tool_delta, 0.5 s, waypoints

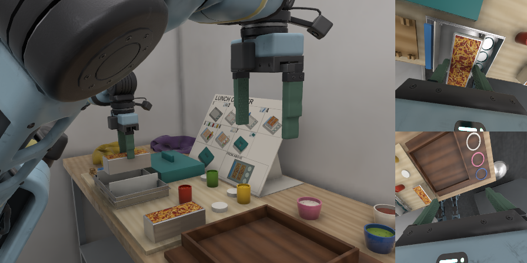R 93 85 465, 0 100 0, 39 0 -92, 110. L -221 249 936, 0 100 0, 52 0 -85, 56. Base. Camera 380, -1 20 98, 100 3 0

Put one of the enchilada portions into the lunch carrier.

R500500500 L500454504500500500496 B500500500
